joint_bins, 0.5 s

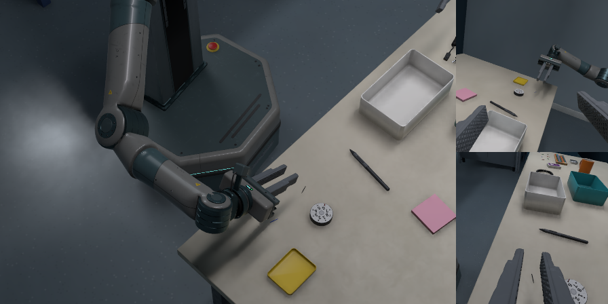R joints 41 54 -17 67 -65 95 -80, 632 -433 115, 15 87 -47, 99 -16 3, 24. L joints 52 38 -32 94 -61 65 -27, 655 101 267, 8 -98 -19, -91 -15 39, 128. Torso joints 644. Camera 1076 -1206 1640, -33 42 -85, 81 58 -3

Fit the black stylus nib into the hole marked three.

170 95 93 51 95 163 67 49 128 128 128 129 128 128 129 255 128
